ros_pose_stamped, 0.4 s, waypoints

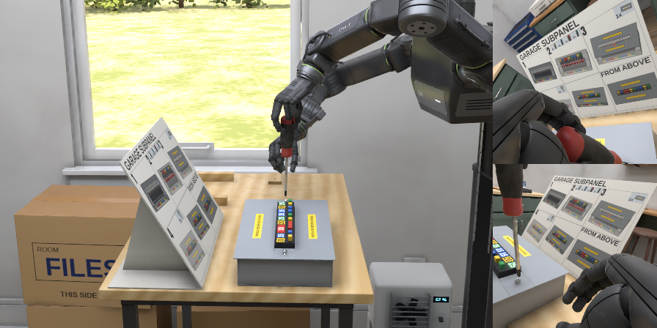R 511 10 114, -3 59 -81, 94 28 17, 18, tips 13 24 104, 20 54 105, 5 55 105, -8 34 56, -18 33 50. L 537 144 256, 0 -1 -100, -91 -40 0, 26, tips 12 -20 104, 20 -59 106, 5 -59 105, -8 -36 47, -18 -35 43. Base. Camera 861 1698 619, -14 -95 -27, -99 15 -1
right_pose: {position: {x: 0.5112, y: 0.0095, z: 0.1144}, orientation: {x: -0.548, y: -0.776, z: -0.247, w: 0.191}}
right_gripper: {position: 0.0179}
right_thumb: {thumb_x: 0.0125, thumb_y: 0.0241, thumb_z: 0.1042}
right_index: {index_x: 0.0200, index_y: 0.0541, index_z: 0.1053}
right_middle: {middle_x: 0.0051, middle_y: 0.0551, middle_z: 0.1052}
right_ring: {ring_x: -0.0083, ring_y: 0.0337, ring_z: 0.0557}
right_little: {little_x: -0.0180, little_y: 0.0327, little_z: 0.0502}
left_pose: {position: {x: 0.5374, y: 0.1438, z: 0.2561}, orientation: {x: 0.838, y: -0.546, z: 0.003, w: 0.002}}
left_gripper: {position: 0.0260}
left_thumb: {thumb_x: 0.0123, thumb_y: -0.0204, thumb_z: 0.1040}
left_index: {index_x: 0.0204, index_y: -0.0590, index_z: 0.1056}
left_middle: {middle_x: 0.0051, middle_y: -0.0591, middle_z: 0.1050}
left_ring: {ring_x: -0.0083, ring_y: -0.0362, ring_z: 0.0469}
left_little: {little_x: -0.0180, little_y: -0.0347, little_z: 0.0426}
base: {forward: 0.0000, left: 0.0000, turn_left: 0.000}

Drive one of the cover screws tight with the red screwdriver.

right_pose: {position: {x: 0.5112, y: 0.0094, z: 0.1144}, orientation: {x: -0.548, y: -0.776, z: -0.247, w: 0.191}}
right_gripper: {position: 0.0180}
right_thumb: {thumb_x: 0.0125, thumb_y: 0.0239, thumb_z: 0.1043}
right_index: {index_x: 0.0200, index_y: 0.0536, index_z: 0.1048}
right_little: {little_x: -0.0179, little_y: 0.0325, little_z: 0.0501}
left_pose: {position: {x: 0.5370, y: 0.1474, z: 0.2505}, orientation: {x: 0.838, y: -0.546, z: 0.002, w: 0.001}}
left_gripper: {position: 0.0110}
left_thumb: {thumb_x: 0.0149, thumb_y: -0.0406, thumb_z: 0.0978}
left_index: {index_x: 0.0187, index_y: -0.0488, index_z: 0.1033}
left_middle: {middle_x: 0.0055, middle_y: -0.0481, middle_z: 0.1015}
left_ring: {ring_x: -0.0086, ring_y: -0.0356, ring_z: 0.0465}
left_little: {little_x: -0.0174, little_y: -0.0340, little_z: 0.0434}
base: {forward: 0.0000, left: 0.0001, turn_left: 0.000}
